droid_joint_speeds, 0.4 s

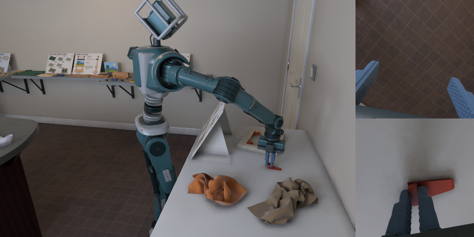R joints 82 65 -118 80 -87 56 -30, 435 -465 20, -1 -1 -100, 70 -71 0, 11. L joints 80 110 -106 79 -82 67 -33, 180 694 112, -1 0 -100, 0 100 0, 94. Torso joints 503. Base. Camera -227 -1376 649, 23 91 -35, 97 -26 -3

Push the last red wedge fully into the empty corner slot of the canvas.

[0.26, 0.10, -0.09, 0.15, 0.00, 0.15, 0.03, 1.00, 0.00, 0.00, -0.01, 0.00, 0.00, -0.01, 0.00, 0.14, 0.003, 0.000, 0.000, 0.000]
